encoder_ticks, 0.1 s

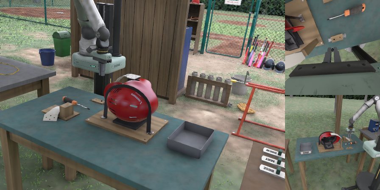R joints -11 32 46 124 -36 39 -87, 309 315 194, 0 1 -100, -20 -98 -1, 8. Torso joints 538. Base. Camera 1489 1198 656, -83 -43 -37, -49 87 8
1924,2407,2568,3456,1634,2486,1061,8,538,0,0,2048

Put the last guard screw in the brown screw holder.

1832,2447,2432,3496,1581,2374,1276,0,538,0,0,2048
